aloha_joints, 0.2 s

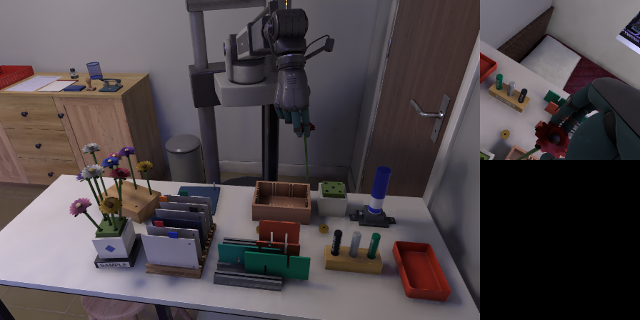R joints 4 107 145 -1 -80 23, 729 -22 307, -12 23 -97, 90 -38 -20, 34, tips 15 21 121, 24 70 123, 6 69 122, -8 28 64, -17 31 56. Torso joints 640. Base. Camera 1370 -302 653, -83 16 -53, 21 98 -4
[0.067, 1.864, 0.145, -0.013, -1.396, 0.397, 0.36, 0.015, 0.021, 0.121, 0.024, 0.070, 0.123, 0.006, 0.069, 0.122, -0.008, 0.028, 0.064, -0.017, 0.031, 0.056, 0.640, 0.000, 0.000, 0.000]

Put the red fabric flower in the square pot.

[0.013, 1.833, 0.146, -0.020, -1.371, 0.456, 0.20, 0.016, 0.036, 0.117, 0.023, 0.061, 0.121, 0.006, 0.061, 0.120, -0.008, 0.028, 0.063, -0.016, 0.031, 0.058, 0.640, 0.000, 0.000, 0.000]
